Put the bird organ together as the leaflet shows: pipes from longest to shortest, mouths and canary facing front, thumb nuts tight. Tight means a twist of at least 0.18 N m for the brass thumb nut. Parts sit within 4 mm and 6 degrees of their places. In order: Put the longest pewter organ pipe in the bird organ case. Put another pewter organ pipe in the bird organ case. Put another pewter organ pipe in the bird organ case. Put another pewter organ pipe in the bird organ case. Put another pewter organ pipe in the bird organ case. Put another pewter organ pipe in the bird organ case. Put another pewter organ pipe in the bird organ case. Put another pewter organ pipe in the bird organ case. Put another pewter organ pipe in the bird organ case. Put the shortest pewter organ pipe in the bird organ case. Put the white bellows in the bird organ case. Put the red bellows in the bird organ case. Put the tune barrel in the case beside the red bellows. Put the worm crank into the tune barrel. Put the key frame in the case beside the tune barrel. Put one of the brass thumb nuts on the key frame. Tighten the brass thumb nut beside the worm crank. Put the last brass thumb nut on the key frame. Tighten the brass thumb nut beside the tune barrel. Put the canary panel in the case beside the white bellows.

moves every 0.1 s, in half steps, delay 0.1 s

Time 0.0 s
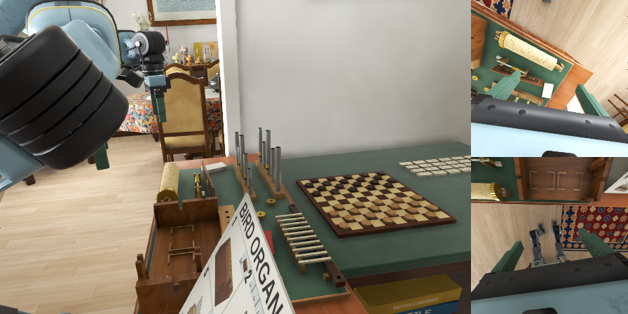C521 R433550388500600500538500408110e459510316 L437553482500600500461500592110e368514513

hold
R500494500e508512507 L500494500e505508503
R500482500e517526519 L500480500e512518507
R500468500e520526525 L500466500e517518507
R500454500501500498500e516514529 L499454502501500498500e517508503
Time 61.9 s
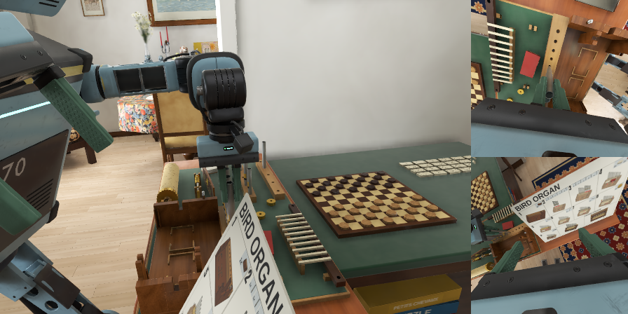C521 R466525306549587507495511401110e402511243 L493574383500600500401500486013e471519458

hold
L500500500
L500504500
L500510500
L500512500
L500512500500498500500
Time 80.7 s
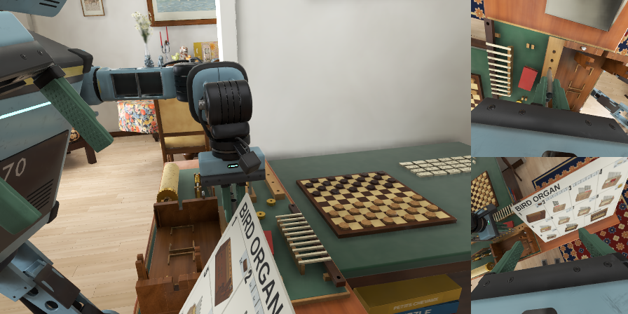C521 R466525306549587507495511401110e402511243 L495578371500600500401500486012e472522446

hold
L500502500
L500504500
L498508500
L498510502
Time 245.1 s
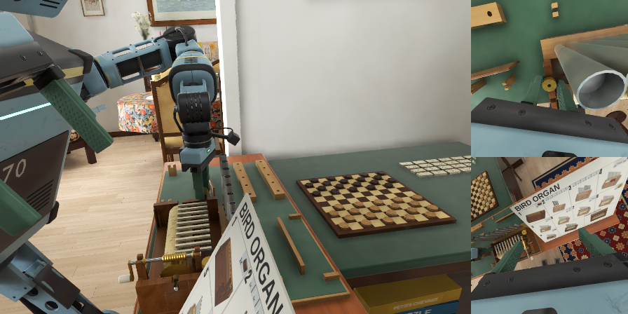C521 R466525306549587507495511401110e403512243 L475589418499600500488500401032e460502487

L500498502500400500489e498490498
L500500502500482500500
L500500500500568500500
L500500500500608500500e500506504
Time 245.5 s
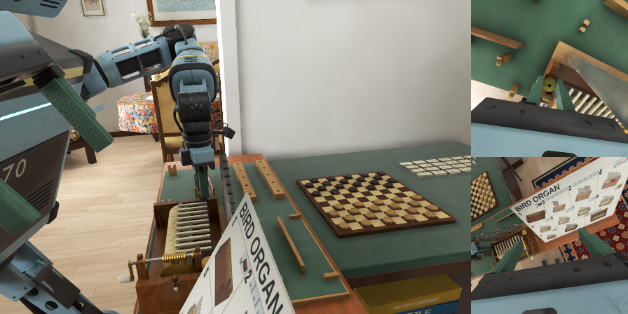C521 R466525306549587507495511401110e403512243 L475588418500600500525500403025e459500487

L500500500500618500495
L500500500500618500500
L500500500500616500500e500502502
L500500500500616500500
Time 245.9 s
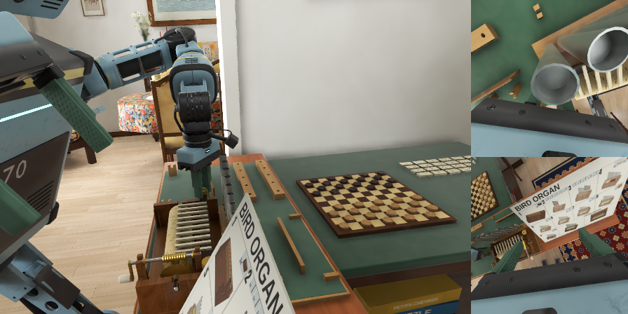C521 R466525306549587507495511401110e403512243 L475588418499600500442499419025e460503488

L500500500500600500510
L500500500500520500507
L500500500500432500500e500494496
L500500500500390500500
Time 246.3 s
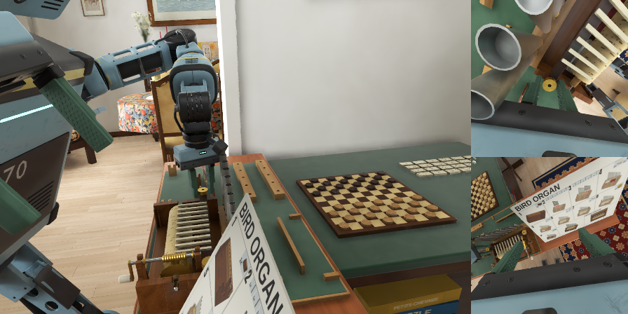C521 R466525306549587507495511401110e403512243 L475588418499600500416499446032e460503488

L500500500500384500500e498488498
L500502500500384500500
L500500500500384498500
L500498500500384500500e500494496
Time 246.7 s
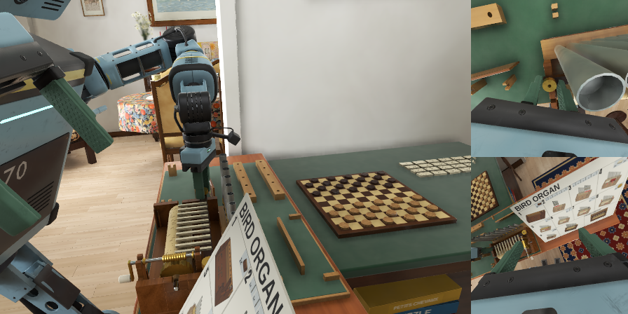C521 R466525306549587507495511401110e403512243 L475589418499600500477500403032e459502487

L500500500500398500490
L500502500500480500500
L498502500500570500500e500504502
L500502500500610500495
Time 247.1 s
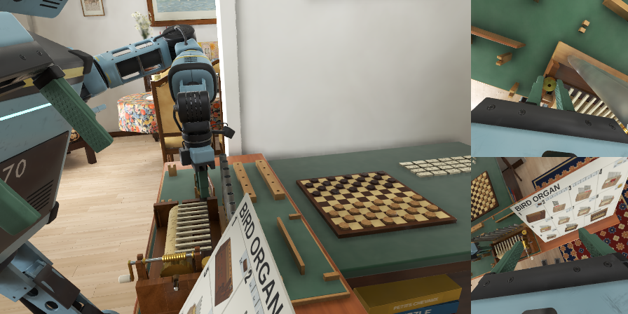C521 R466525306549587507495511401110e403512243 L475588418500600500526500403024e459501487

L500502500500618500500e500502502
L500502500500618500500
L500502500500612500500
L500500500500464500500e500498498
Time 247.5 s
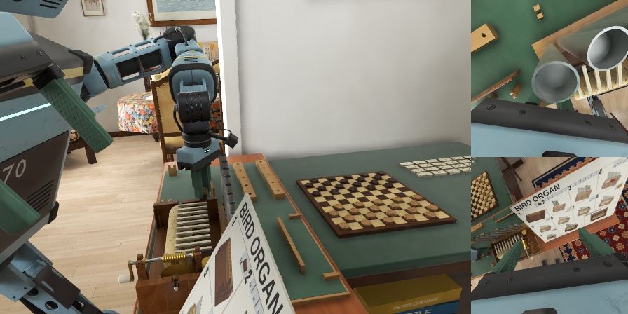C521 R465525306549587507495511401110e403512243 L475588418500600500443500418024e459502487

hold
hold
R500500500
hold
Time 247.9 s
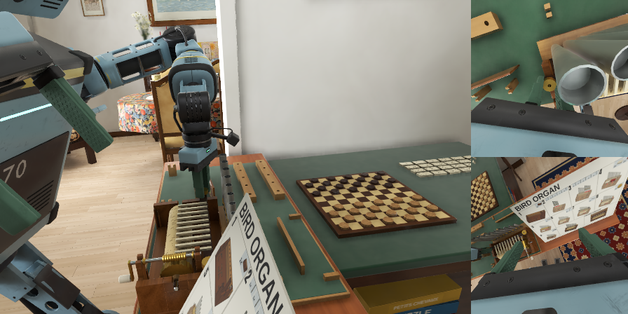C521 R466525306549587507495511401110e403512243 L475588418500600500466500406023e459501487

L500498500500502500490
hold
hold
L500500500500500500500
L500500500500506500500
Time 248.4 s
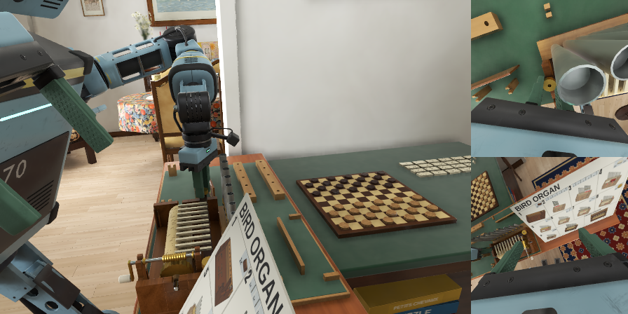C521 R466525306549587507495511401110e403512243 L475588418500600500465500406023e459501487

L500498500500520500500
L500498500500534500500
L500498500500540500500
L500498500500536500500
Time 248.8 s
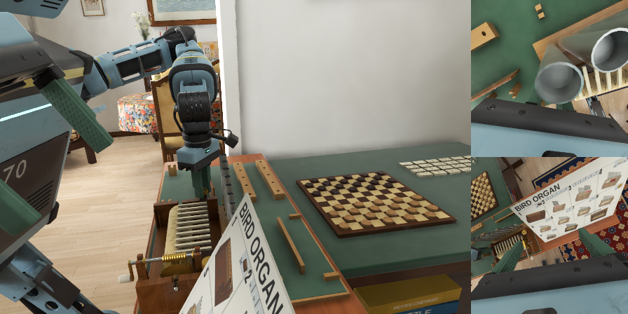C521 R466525306549587507495511401110e403512243 L475588418500600500450500413023e460502487

L500500500500524500500
L500500500500518500500
L500500500500516500500
L500500500500498500500
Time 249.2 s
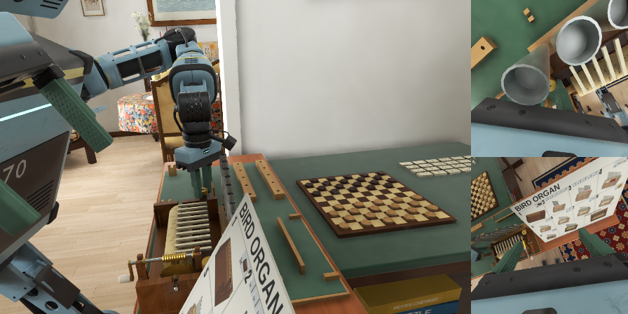C521 R466525306549587507495511401110e403512243 L475588418500600500436500423023e460503488

hold
hold
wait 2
L500500500500498500510
L500500500500498500508
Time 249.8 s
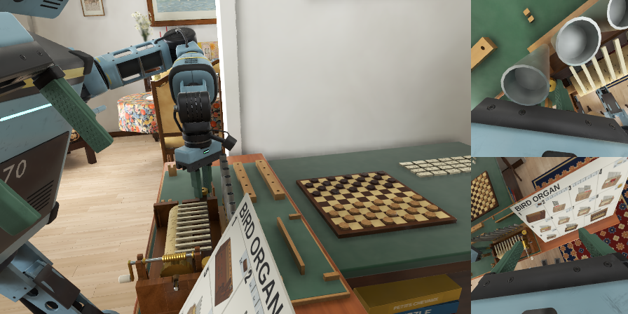C521 R466525306549587507495511401110e403512243 L475588418500600500437500422023e460503488

hold
hold
L500498500
L500486500
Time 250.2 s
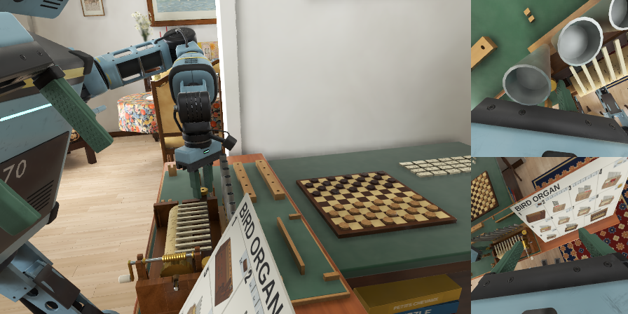C521 R466525306549587507495511401110e403512243 L475588418500600500438500422031e460503488

L500470504500502500491
L499460522500510500500
L500458546500518500500
L497478570500526500500
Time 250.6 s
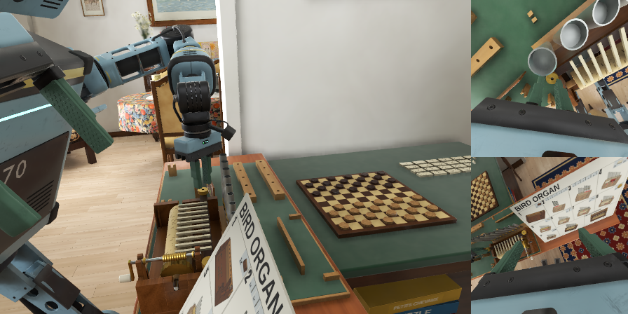C521 R466525306549587507495511401110e403512243 L475582421500600500434500425022e457501490

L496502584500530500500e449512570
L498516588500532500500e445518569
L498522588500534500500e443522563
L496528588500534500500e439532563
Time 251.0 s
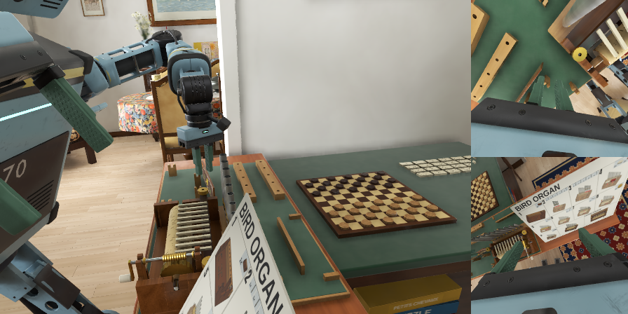C521 R466525306549587507495511401110e403512243 L474582439500600499419500442022e446502505

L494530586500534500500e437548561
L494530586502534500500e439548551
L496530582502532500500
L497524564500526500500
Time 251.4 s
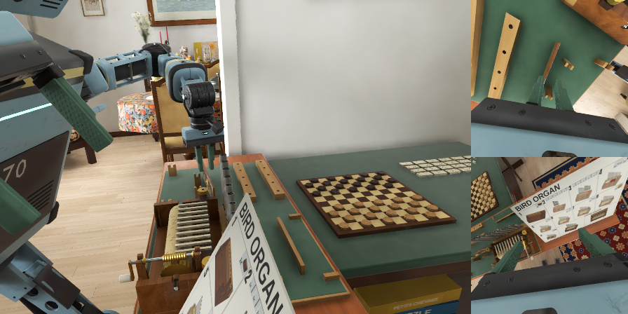C521 R466525307549587507495511401110e403512243 L473589458500600499406499465022e433511518

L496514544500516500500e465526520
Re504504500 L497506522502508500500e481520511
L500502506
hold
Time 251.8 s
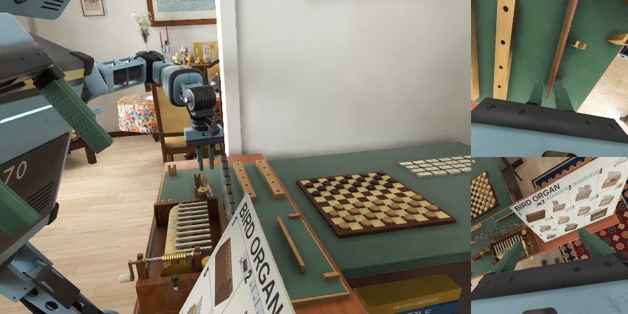C521 R465525306549587507495511401110e403512243 L473591466500600499403499475022e424517524

hold
L499498488
L497496474
L502496456
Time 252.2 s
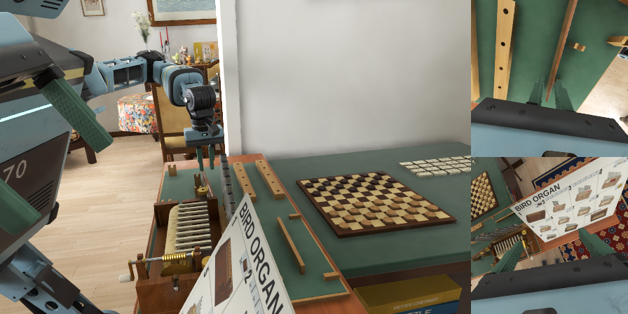C521 R465525307549587507495511401110e403512243 L473591464500600500403499475022e425517523

L505500442
L504504450
L506502468
L503500488
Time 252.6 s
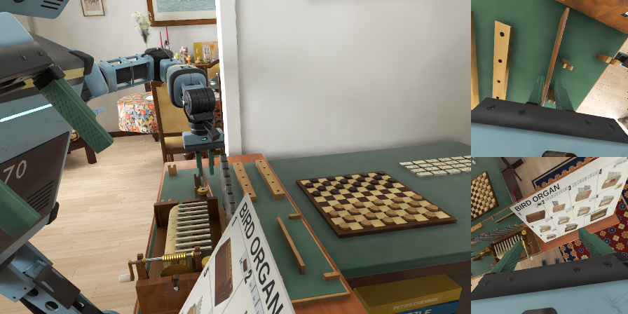C521 R466525306549587507495511401110e403512243 L474591454499600500403499475022e434515518

hold
L500502500
hold
L500502500
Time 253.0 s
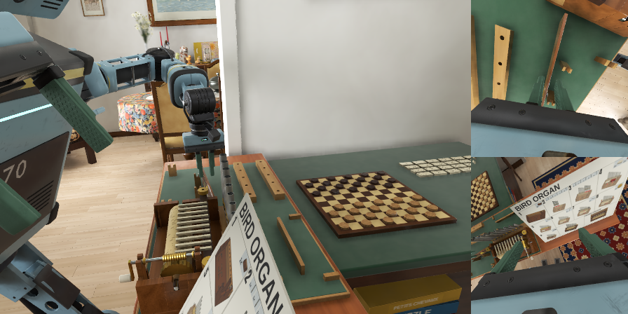C521 R465525306549587507495511401110e403512243 L474591453500600500403499475022e435515517

L500514500
L500528500
L500540500e508508496
L500544500e512508491
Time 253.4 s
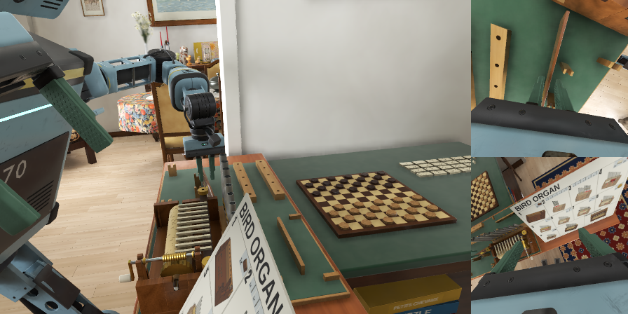C521 R465525306549587507495511401110e403512243 L474596453499600500403499475022e436516517

L500542500
L500536500
L500522500
L500506500
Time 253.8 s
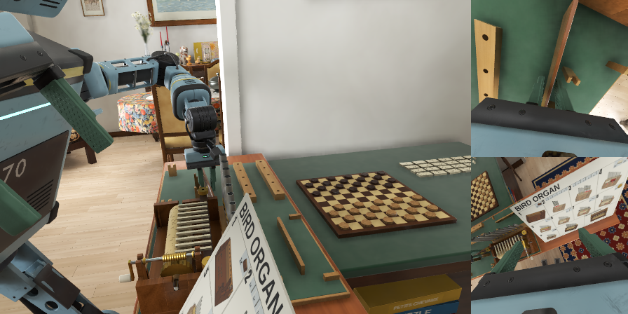C521 R466525306549587507495511401110e403512243 L474604453499600500403499475022e438519515

hold
L500498500500500500478
hold
hold
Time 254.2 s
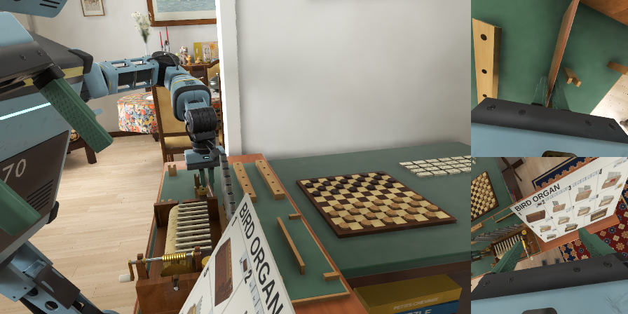C521 R466525306549587507495511401110e403512243 L474604453499600500403499475005e438519515

hold
L500498500
L500484500
L502464500
L514436505
